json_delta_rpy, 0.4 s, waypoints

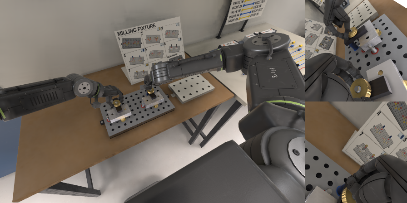R 539 -225 92, 1 0 -100, 100 -7 1, 0, tips 26 49 94, 20 53 105, 5 56 106, -8 36 47, -18 35 43. L 534 -49 90, 0 0 -100, -28 96 0, 25, tips 15 -20 104, 22 -58 105, 4 -58 105, -9 -36 47, -18 -35 43. Base. Camera 127 -33 584, 54 -28 -79, -45 -89 0

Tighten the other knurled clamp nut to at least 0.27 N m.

{"right": {"position": {"x": -1.6, "y": -0.8, "z": 1.4}, "rotation": {"roll": 0.0, "pitch": 0.2, "yaw": 0.1}, "grip": 0.16, "thumb": {"thumb_x": -13.0, "thumb_y": -22.5, "thumb_z": 10.0}, "index": {"index_x": 0.1, "index_y": -2.7, "index_z": -0.6}, "middle": {"middle_x": 0.1, "middle_y": -4.5, "middle_z": -1.0}, "ring": {"ring_x": 0.0, "ring_y": -1.0, "ring_z": 2.6}, "little": {"little_x": 0.5, "little_y": -1.0, "little_z": 2.6}}, "left": {"position": {"x": -2.1, "y": -0.4, "z": 1.2}, "rotation": {"roll": 0.0, "pitch": 0.1, "yaw": -0.6}, "grip": 0.12, "thumb": {"thumb_x": -7.6, "thumb_y": -35.3, "thumb_z": -17.0}, "index": {"index_x": -3.9, "index_y": 20.2, "index_z": -7.1}, "middle": {"middle_x": 1.0, "middle_y": 16.2, "middle_z": -7.3}, "ring": {"ring_x": -0.2, "ring_y": -0.2, "ring_z": -0.1}, "little": {"little_x": 0.6, "little_y": 0.8, "little_z": 0.6}}, "base": {"forward": -0.1, "left": 0.1, "turn_left": 0.0}}
